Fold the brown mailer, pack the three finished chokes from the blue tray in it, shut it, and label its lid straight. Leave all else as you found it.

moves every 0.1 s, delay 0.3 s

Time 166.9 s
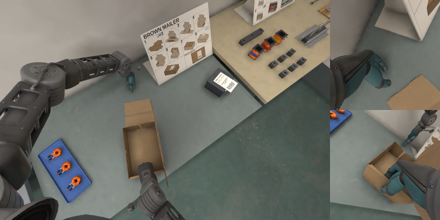C568 R477700248503600492465508593006t515536624i521559624m504556626r488554622e551643168 L452706363504582443506443418030t515476625i521430626m504431625r488430622e414598308 E526569

hold
Ri500487495
Rm501489494
hold
hold
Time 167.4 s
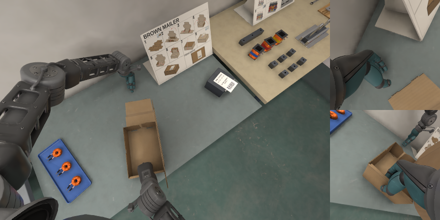C568 R477700248503600492464508593004t516537624i521557624m504555626r488552621e551643168 L452706363504582443506443418030t515476625i521430626m504431625r488430622e414598308 E526569

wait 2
R501500496507501501500 L502500500500501500500
R502500492515501503500 L504500500
R503501487518500504500 L506500499500501500500
R502501488519500503500 L506500500500501500500
R501501490519500503500 L503499501500501500500
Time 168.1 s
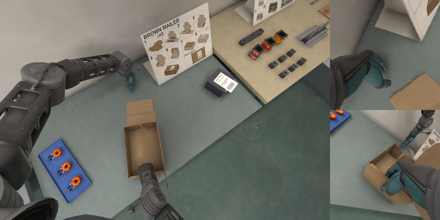C568 R478700247501600506465495594003t517538623i521558624m505555626r488552621e554642163 L453706363503582443505443418030t515476625i521430626m504431625r488430622e415598308 E526569

R501502490518500503500t500525488i499484493m500488493
R501502493512499502500e498492480
R500501497
Rt499523490i499482492m499486493r500496498
L500500501
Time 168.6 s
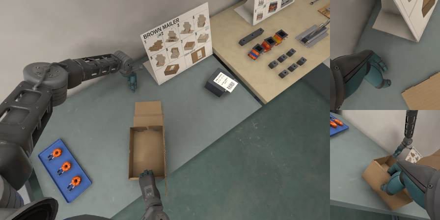C568 R478701243496595532465468588003t518540622i521561625m506556626r488552621e556637150 L454706363502582443504443418030t515476625i521430626m504431625r488430622e416598308 E526569

hold
R501501498503497500500
R501501497507493501500
R502501495508491501500
R502501496508491501500t498522490i499480492m503488493
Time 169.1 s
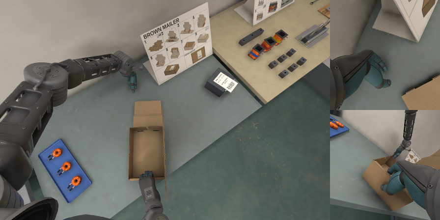C568 R478701243495594535463466586002t517540623i521561625m502554626r488551621e556637149 L454706364502582443504443418030t515476625i521430626m504431625r488430622e416598308 E526569

R501501498505494501500
hold
Rt496523490
hold
L501501497
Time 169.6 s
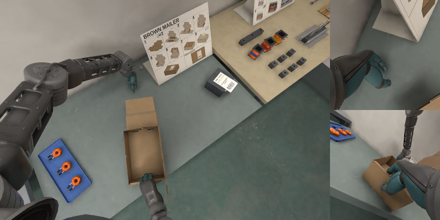C568 R478701242490590542455458579003t518540623i523560625m503554626r488551621e561636148 L454706364502582443504443418030t515476625i521430626m504431625r488430622e416598308 E526569

L505502484500501500500
L509503468500502500500
L510502459500502500500
Rt495523489i497481491m502487492r501498499 L508501459e479488499
L507500462
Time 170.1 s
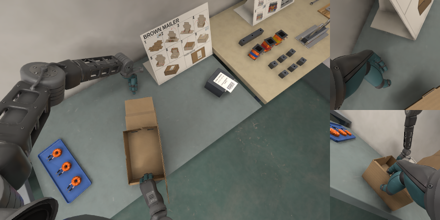C568 R478701242489590542455458579003t518539623i523560625m503554626r488551621e561636148 L456707357502582443503443418030t515476625i521430626m504431625r488430622e411597308 E526569

L506500464
L505500466
Rt494522490 L505502467
L506502470501500500500
L505501473504500500500
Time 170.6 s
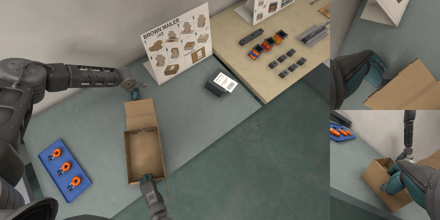C568 R478701241490591541455459579003t518539622i521560625m507555626r488552621e561636148 L460706336501582443502443418029t514475625i521430626m504431625r488430622e402592307 E526569

R500500503500500500500 L503500478505500500500
R500500505497500499500i499483493r500499500 L502499483504501500500
R500500509491500498500 L502501488503501500500t501503500
R500500511485500498500
R500500513482500498500 Lt501504500
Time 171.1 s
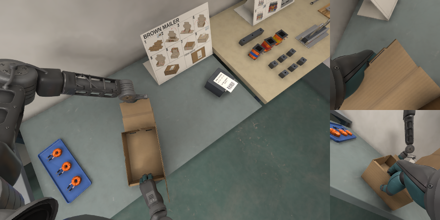C568 R478701242490592537455463581003t518539623i521559624m507555626r488552621e562636150 L462706326501585448502448415028t515473624i521430626m504431625r488430622e397591305 E526569

R499501512482500497500t494523490r500497499
R498502509485499497500 Lt500504500
R498502506488499498500
Rt494525489r500501500
Lt500500499
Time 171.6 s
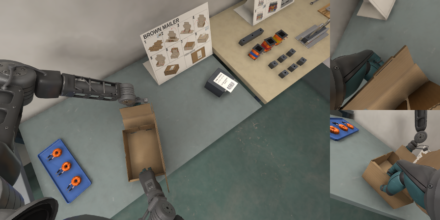C568 R478700246495599511453487588003t517537623i520557624m507553625r488550621e565640166 L462707325501586448502448414031t515477624i521430626m504431625r488430622e397591305 E526569

hold
Rr500498499
R500503501499501500500t497519493i500489496m498490495r500498499
R501504502497505499500t498507498i500496499m499497499r500499500e490502496 Lt500500501
R502506503495510497500t500499500i500501500m501501500r500502501 Lt500499501
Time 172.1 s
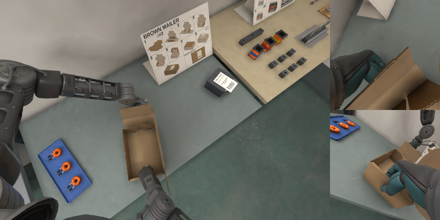C568 R478700246495600506453492588003t517537624i520557624m507553625r488550620e565641169 L462706325501586448502448414031t515477624i521430626m504431625r488430622e397591305 E526569

R503508504494512496500t500497500i500504500m502503500r500504500
R504509504494513497500t500496499i500506500m501505500r500504500
R504506504495513497500t499487500i500515501m501518501r500521501
R503505503495512497500t498486499i500512501m499514500r500518501
R501507502497508498500t498487500i500508501
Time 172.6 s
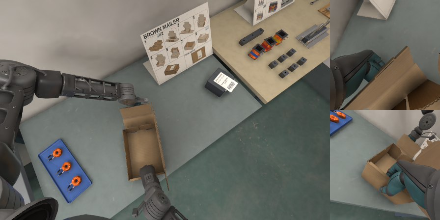C568 R479703247500600497471503596013t517531624i521561624m507558625r488554621e557642167 L462706325501586449502449414030t515476624i521430626m504431625r488430622e397591305 E526569

R500510501t498492500m497504500r500505500
R500511500
R500510500t499500500 Lt499500500
R500510501t500503500m499501500
R501511500t500505500i500501500
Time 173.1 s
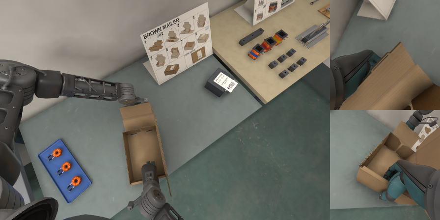C568 R479707248501600494480506598042t514515624i521572625m505572625r488572622e552643167 L462707325501586449501449414030t515476624i521430626m504431625r488430622e397591305 E526569

Rt500505500 Lt500501500
Rt501508500i500497500m500498500r500494500
Rt501508500
hold
L499499499500499500500t501507500i500495500m500494500r500494500e500497501
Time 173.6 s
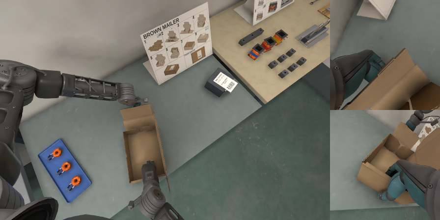C568 R479708248501600494480506598039t514518624i521571625m504572625r488571622e552643167 L462707325501586449502449414030t514476624i521430626m504431625r488430622e397591305 E526569

L495493492503496501500t501518500i500485500m500485500r500485500e492493499
Rt501505499 L492486485506494501500t501520499r500488500
L493481483507496500500t500518499r500491500
R501508500t501503500 L499477487507498500500t500512499
Rt501502500i500499500m500501500 L503470493502498500500
